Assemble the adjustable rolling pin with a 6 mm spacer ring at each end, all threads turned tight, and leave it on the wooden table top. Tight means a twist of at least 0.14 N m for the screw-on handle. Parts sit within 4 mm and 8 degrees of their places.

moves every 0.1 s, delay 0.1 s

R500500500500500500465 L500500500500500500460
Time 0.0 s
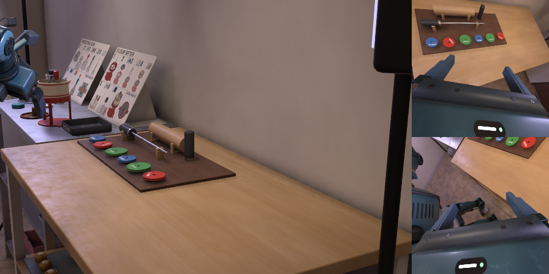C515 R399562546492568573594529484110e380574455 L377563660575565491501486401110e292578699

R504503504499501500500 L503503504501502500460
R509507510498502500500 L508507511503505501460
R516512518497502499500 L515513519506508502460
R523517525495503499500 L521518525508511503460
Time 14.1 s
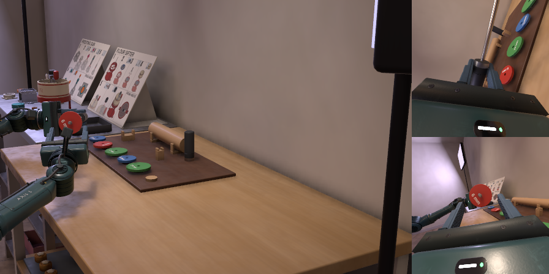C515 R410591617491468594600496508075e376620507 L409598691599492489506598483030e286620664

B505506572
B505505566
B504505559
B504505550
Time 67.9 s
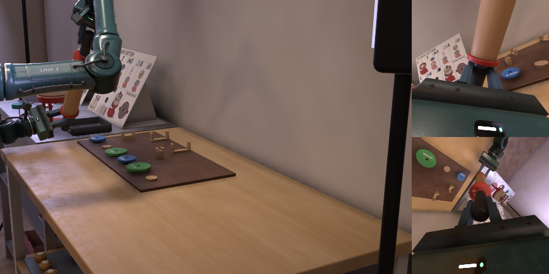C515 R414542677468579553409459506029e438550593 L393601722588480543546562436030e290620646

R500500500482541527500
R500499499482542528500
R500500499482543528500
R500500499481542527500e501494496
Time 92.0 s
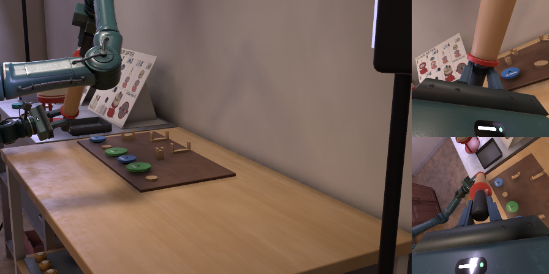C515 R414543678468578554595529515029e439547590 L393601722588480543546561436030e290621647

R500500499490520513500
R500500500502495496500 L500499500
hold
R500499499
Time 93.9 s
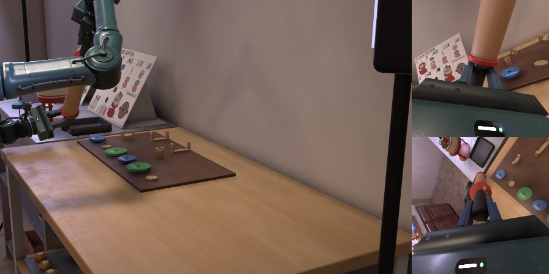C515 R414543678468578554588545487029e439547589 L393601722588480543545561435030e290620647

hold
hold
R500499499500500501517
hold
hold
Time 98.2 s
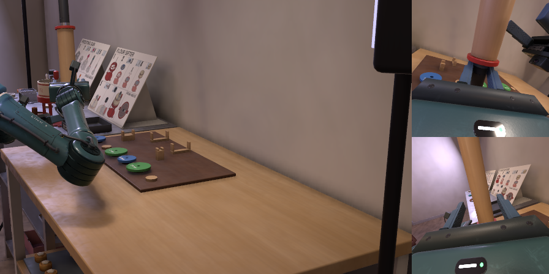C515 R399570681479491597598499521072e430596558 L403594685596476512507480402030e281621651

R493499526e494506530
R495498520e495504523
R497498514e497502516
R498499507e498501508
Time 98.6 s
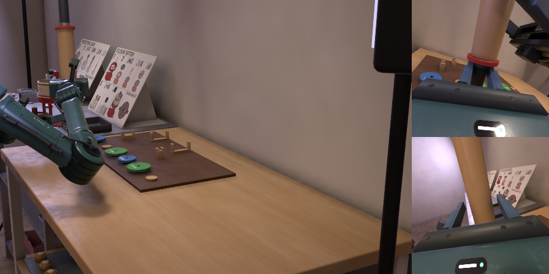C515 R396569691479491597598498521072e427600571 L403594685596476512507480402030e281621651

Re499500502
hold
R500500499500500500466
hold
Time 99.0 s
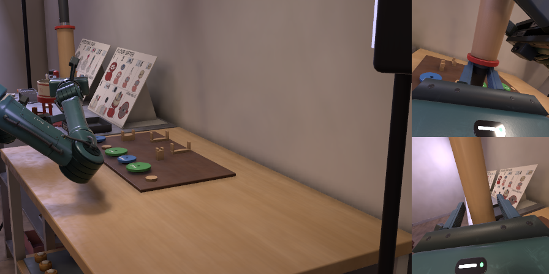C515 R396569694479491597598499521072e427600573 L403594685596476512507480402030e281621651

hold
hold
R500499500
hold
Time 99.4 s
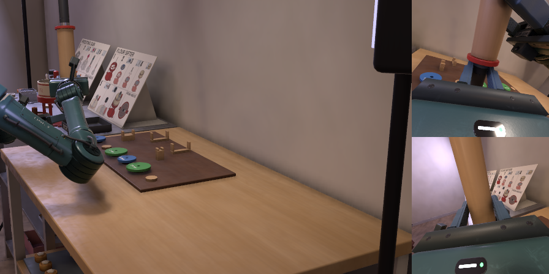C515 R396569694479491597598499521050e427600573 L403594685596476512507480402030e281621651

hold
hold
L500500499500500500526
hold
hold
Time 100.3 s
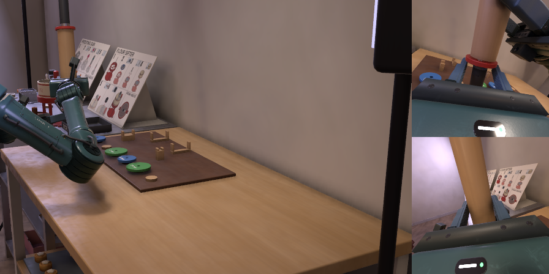C515 R396570694479492597598499521050e427600573 L403593685596476512507480402056e281621651

L486503498
L475506496
L467508496
L470506499
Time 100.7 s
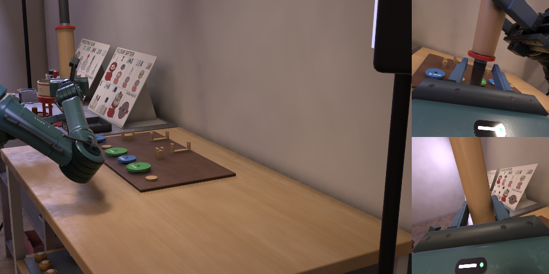C515 R396569694479492597598499521050e427600573 L395595684596476512507480402056e275623650

L481501506
R503501495499501500500 L491498508
R510504488496503501500 L497497505
R518508478493506503500
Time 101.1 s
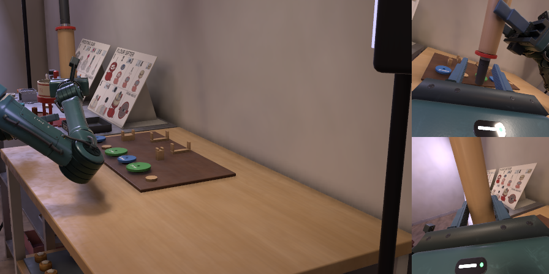C515 R396570693479493598598499521050e427600572 L388596686596476512507480402056e267624649

R525512469491509505500
R531516463489511506500
R533517461488511506500
R534517460488511505500
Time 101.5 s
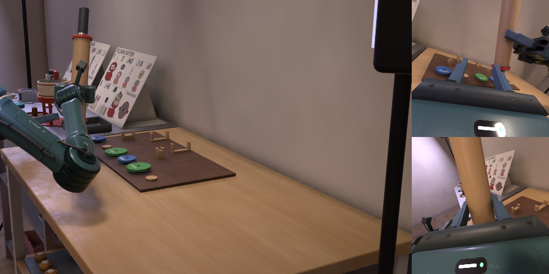C515 R407575680492505600599508508050e427600558 L388596687596476512507480402056e267624649

R534517459487512505500e506476454
R534518459487512506500e506469454
R534517459487511506500e503466456 L500500500
R534517458487511505500
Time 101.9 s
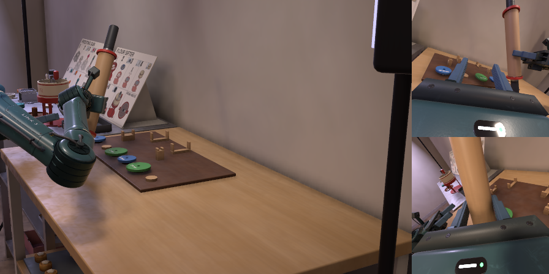C515 R422584660509527596597518486050e429590538 L388596686596476512507480402056e267624649

R533515458487511505500
R533515457487511505500
R534514457486511505500
R534514456486511506500
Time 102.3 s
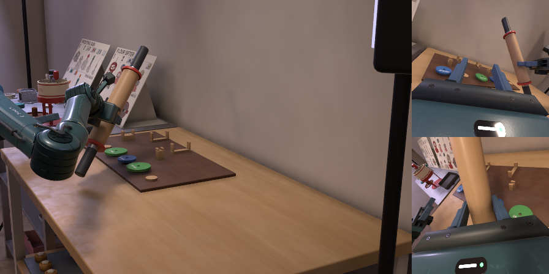C515 R436591641520547586592521466050e425581522 L388596687596476512507480402056e267624649

R534513455486510506500
R534513454486510505500
R534512454486510505500e489499487
R533512454486510506500e492496490
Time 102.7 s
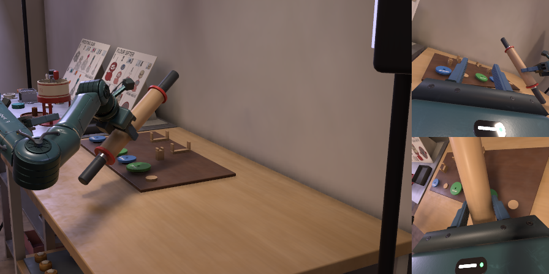C515 R450597621527566570584520449050e417583514 L388596687596476512507480402056e267624649

R533511454485509506500e496494493
R533510454485509506500
R533510453485509506500
R532509453485509506500
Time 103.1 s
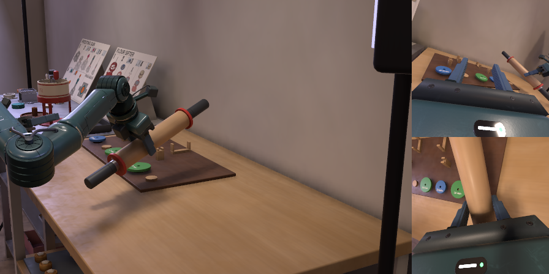C515 R463602601527583549574515434050e415580511 L388596687596476512507480402056e267624649

R531509453485509506500
R528512457486508505500
R524518464489507503500e502499502
R517523474492505502500e499506502
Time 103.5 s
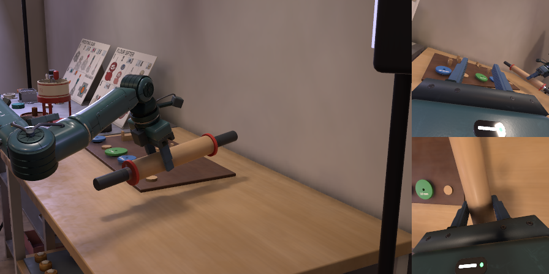C515 R475608582523593528565507424050e417577511 L388596687596476512507480402056e267624649

R510526484495503502500
R505525491497502501500
R502521496
R500513498
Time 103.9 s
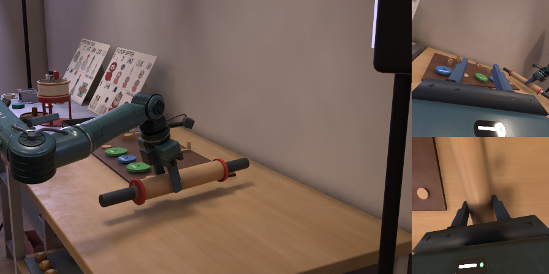C515 R479618576521595521561503421050e417579511 L388596687596476512507480402056e267624649

R500504499
hold
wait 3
R499496501
hold
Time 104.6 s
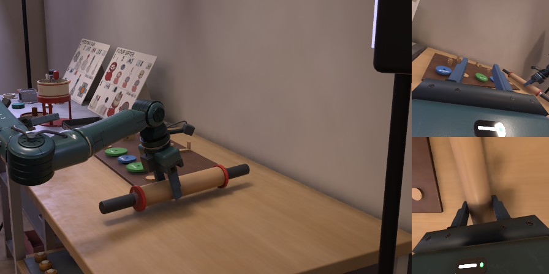C515 R479622576521596520561503421050e416579511 L388596687596476512507480402056e267624649

hold
hold
R500498500
R500500500
R500501500
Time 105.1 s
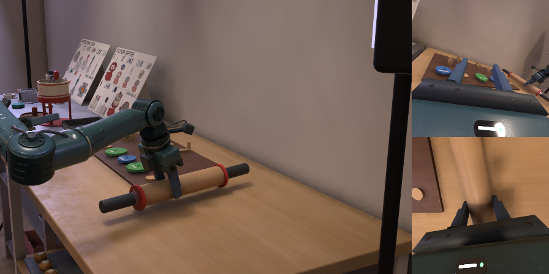C515 R479621576521596520561503421050e416579511 L388596687596476512507480402056e267624649

R500502500
R499502500
R499503500
R499503500
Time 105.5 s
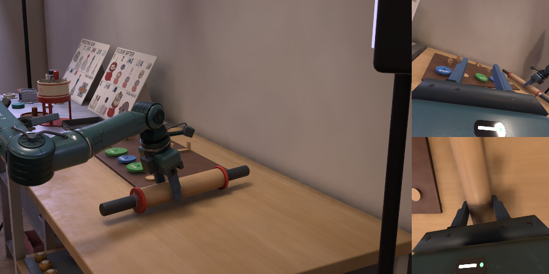C515 R479623576522595520561503421050e416580511 L388596687596476512507480402056e267624649

R500502500
R500502500
R500503500
R500504500
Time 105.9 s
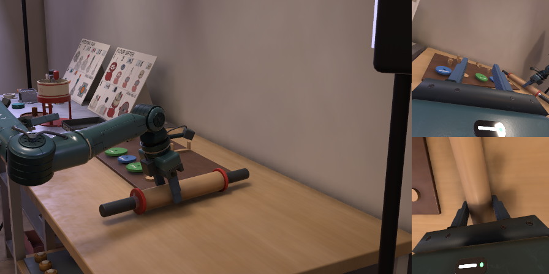C515 R479625576521596520561503421050e416580511 L388596687596476512507480402056e267624649

R500506499
R500500499500500500500
hold
hold
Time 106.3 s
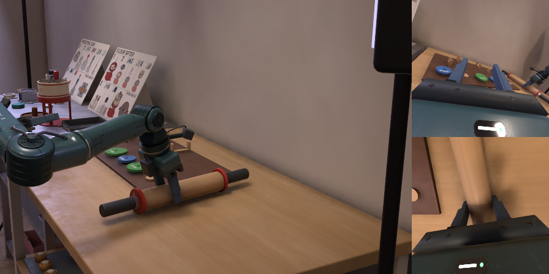C515 R479625576522595521561503421050e416580511 L388596687596476512507480402056e267624649

hold
hold
hold
R500500500500500500517
hold
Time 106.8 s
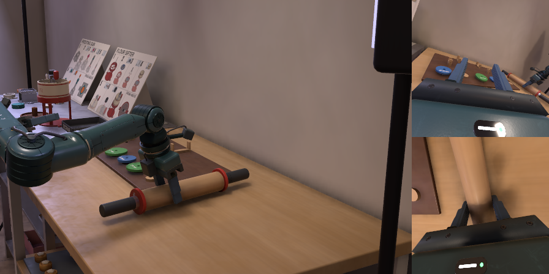C515 R479625576522595521561503421050e416580511 L388596687596476512507480402056e267624649

hold
hold
R499497499
R497488497
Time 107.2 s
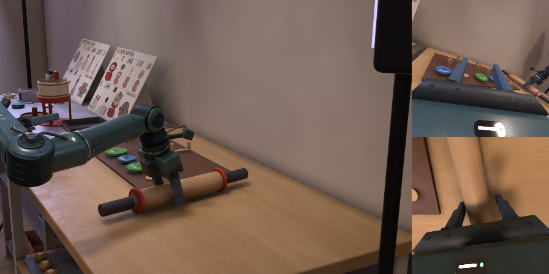C515 R479625576522595521561503421067e416580511 L388596687596476512507480402056e267624649

R495478495
R492467493
R491460491
R491459490
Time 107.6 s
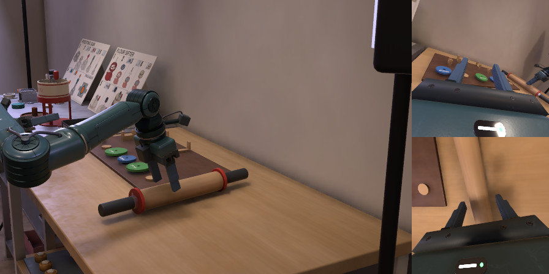C515 R476613574522595521561503421067e414580510 L388596687596476512507480402056e267624649

R492464492
R494473495
R497484497
R499493499
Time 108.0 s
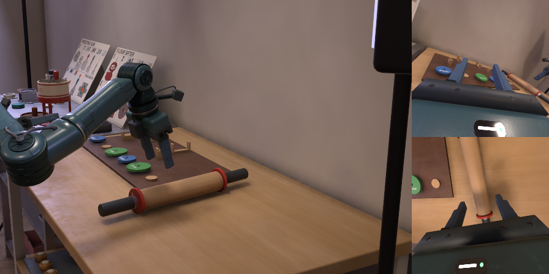C515 R473599571522595521561503421067e415579510 L388596687596476512507480402056e267624649

hold
R500500500
hold
hold
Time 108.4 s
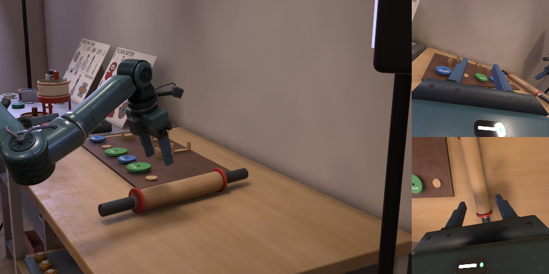C515 R473598571522595520561503421067e415579510 L388596687596476512507480402056e267624649

hold
R500502500
R500503500
hold
hold
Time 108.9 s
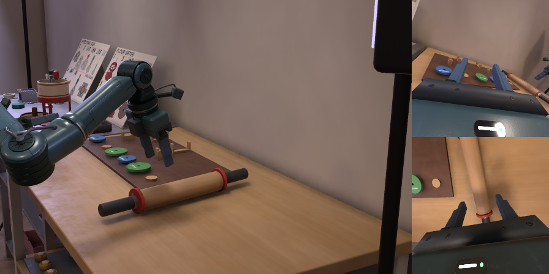C515 R473599571522595520561503421067e415579510 L388596687596476512507480402056e267624649

hold
hold
hold
hold
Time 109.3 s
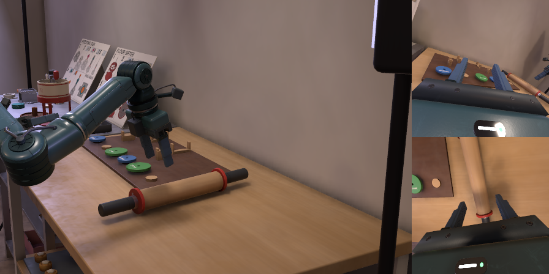C515 R473599571522595520561503421067e415579510 L388596687596476512507480402056e267624649

hold
hold
hold
hold
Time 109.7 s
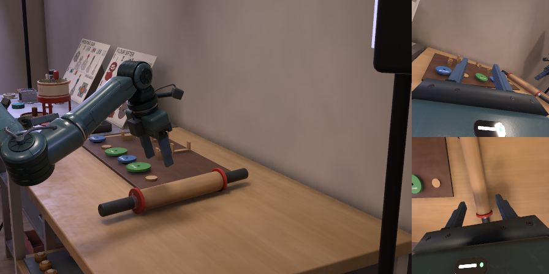C515 R473599571522595520561503421067e415579510 L388596687596476512507480402056e267624649

done
